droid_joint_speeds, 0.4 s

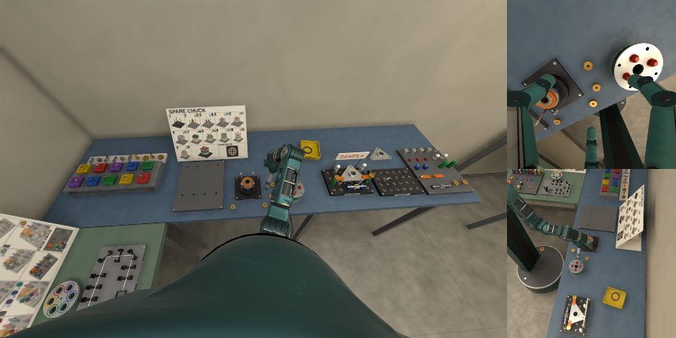R joints 9 26 88 29 -86 137, 562 -23 139, 0 0 -100, -77 -64 0, 124, tips 0 -70 153, 61 35 153, -60 35 153. Torso joints 812. Base. Head 8 54. Camera 102 10 837, 58 8 -81, 14 -99 0

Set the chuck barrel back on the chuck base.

[0.44, 0.12, -0.30, 0.16, -0.03, -0.41, 0.14, 0.000, 0.000, 0.000, 0.000, 0.000, 0.000, 0.000, 0.000, 0.000, 0.000, 0.000, 0.000, 0.000, 0.00, 0.00]
